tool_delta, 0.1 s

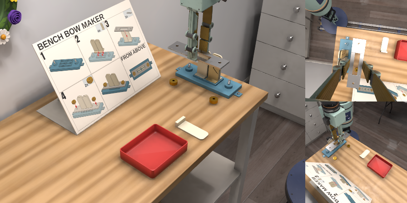R 156 708 1242, 2 100 2, -63 3 -77, 53. Base. Camera 881, 1 60 80, 100 -1 0

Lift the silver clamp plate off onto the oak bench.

R500549524497500500490 B500500500
